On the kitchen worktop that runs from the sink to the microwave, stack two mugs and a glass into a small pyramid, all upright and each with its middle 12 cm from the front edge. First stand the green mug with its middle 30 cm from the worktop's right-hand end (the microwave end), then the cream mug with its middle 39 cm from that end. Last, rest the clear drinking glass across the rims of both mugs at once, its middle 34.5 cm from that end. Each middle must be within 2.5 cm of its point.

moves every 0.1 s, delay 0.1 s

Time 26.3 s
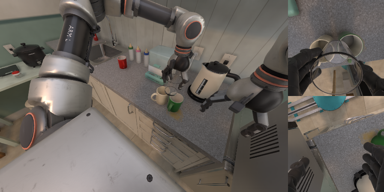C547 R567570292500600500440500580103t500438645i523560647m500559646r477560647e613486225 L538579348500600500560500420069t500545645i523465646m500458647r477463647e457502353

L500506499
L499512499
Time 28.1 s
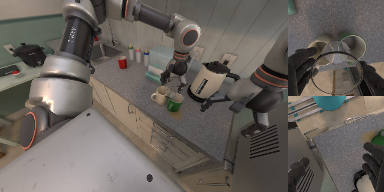C547 R567570292500600500440500580103t500438645i523560647m500559646r477560647e614486225 L537584348500600500560500420086t500554645i523452647m500450647r477451647e457504355

Lt500499500
hold
L500499500t500501500i500498500m500498500r500498500
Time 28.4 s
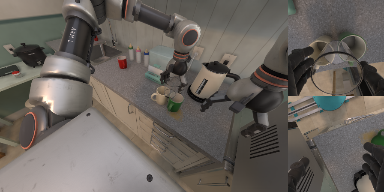C547 R567570292500600500440500580103t500438645i523560647m500559646r477560647e614486225 L537584348500600500560500420086t500553645i523449647m500449647r477449647e457504355

L500490500t500507500i500492500m500492500r500492500
L499477500t500512500i500488500m500488500r500488500
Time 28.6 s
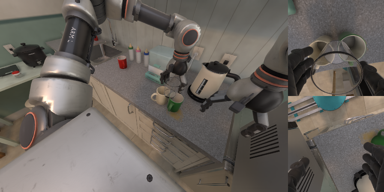C547 R567570292500600500440500580103t500438645i523560647m500559646r477560647e613486225 L537582348500600500560500420090t500554645i523447647m500447647r477447647e457503354

L496464499
L490456496e485487491
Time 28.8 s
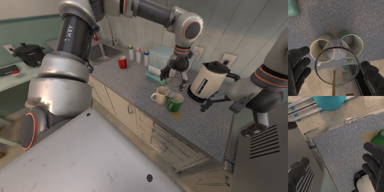C547 R567570292500600500440500580103t500438645i523560647m500559646r477560647e613486225 L537574348500600500560500420105t500562645i523439647m500439647r477439647e455500352

L474463492t500504500
L458476489t500502500
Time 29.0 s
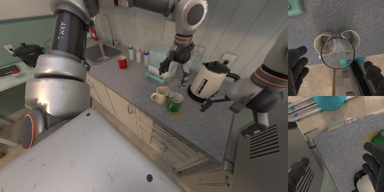C547 R567570292500600500440500580103t500438645i523560647m500559646r477560647e613486225 L532566346501600500560500420109t500564645i523437647m500437647r477437647e448498351

L450488487t500501500
L450496486
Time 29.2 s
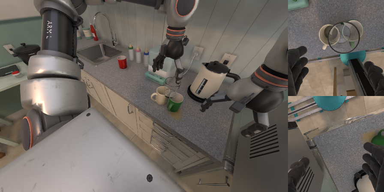C547 R567570292500600500440500580103t500438645i523560647m500559646r477560647e614486225 L521562343501600501560500420110t500565645i523437647m500437647r477437647e438497349

L459499489
L472500492e474510499
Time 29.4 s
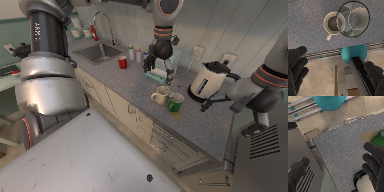C547 R567570292500600500440500580103t500438645i523560647m500559646r477560647e614486225 L512562341501600501560500420110t500565645i523437647m500437647r477437647e429499347

L486501495
hold
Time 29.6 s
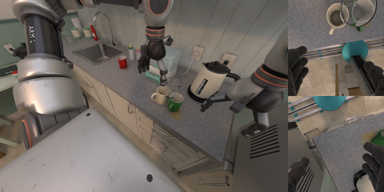C547 R567570292500600500440500580103t500438645i523560647m500559646r477560647e614486225 L508562339501600500560500420110t500565645i523437647m500437647r477437647e425501348

hold
hold
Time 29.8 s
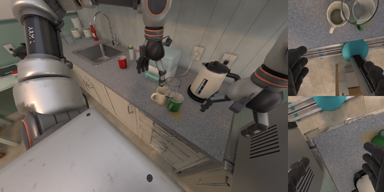C547 R567570292500600500440500580103t500438645i523560647m500559646r477560647e613486225 L508562339500600500560500420110t500565645i523437647m500437647r477437647e425501348

hold
hold
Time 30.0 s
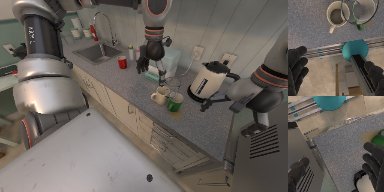C547 R567570292500600500440500580103t500438645i523560647m500559646r477560647e614486225 L508562339500600500560500420110t500565645i523437647m500437647r477437647e425501348

hold
hold
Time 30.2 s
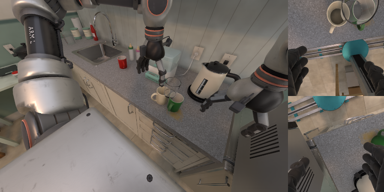C547 R567570292500600500440500580103t500438645i523560647m500559646r477560647e614486225 L508562339500600500560500420110t500565645i523437647m500437647r477437647e425501348

hold
hold
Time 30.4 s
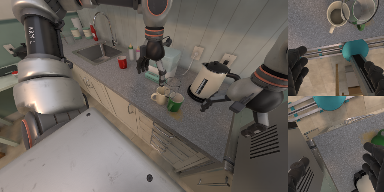C547 R567570292500600500440500580103t500438645i523560647m500559646r477560647e613486225 L508562339500600500560500420110t500565645i523437647m500437647r477437647e425501348

hold
hold
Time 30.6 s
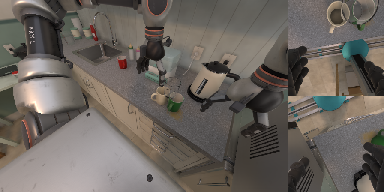C547 R567570292500600500440500580103t500438645i523560647m500559646r477560647e613486225 L508562339500600500560500420110t500565645i523437647m500437647r477437647e425501348

done
